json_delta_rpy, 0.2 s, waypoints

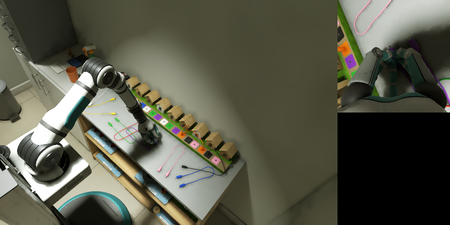R 575 -80 22, 5 -57 -82, -7 81 -58, 10, tips 0 -12 145, 11 -4 145, 9 10 145, -9 10 145, -11 -4 144. Base. Camera 17 -603 1203, 51 39 -77, 66 -75 6

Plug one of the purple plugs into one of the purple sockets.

{"arm": {"position": {"x": 0.1, "y": -0.6, "z": 20.0}, "rotation": {"roll": 0.6, "pitch": -1.6, "yaw": -0.5}, "grip": 0.00, "thumb": {"thumb_x": 0.0, "thumb_y": 1.7, "thumb_z": -0.9}, "index": {"index_x": -3.1, "index_y": 0.8, "index_z": -1.5}, "middle": {"middle_x": -3.1, "middle_y": -1.9, "middle_z": -1.7}, "ring": {"ring_x": 4.1, "ring_y": -2.5, "ring_z": -2.1}, "little": {"little_x": 2.4, "little_y": 1.3, "little_z": -1.4}}}
